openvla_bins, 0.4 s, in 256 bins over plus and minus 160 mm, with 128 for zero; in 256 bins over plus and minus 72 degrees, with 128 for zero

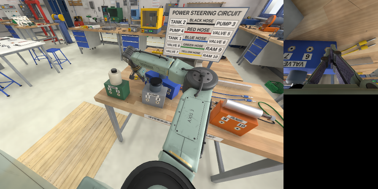R 23 -117 717, 36 39 85, -72 -46 52, 0. Base. Head 22 42. Camera 473, 0 -74 -67

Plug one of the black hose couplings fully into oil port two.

125 129 127 128 128 128 0 128 128 128 128 128
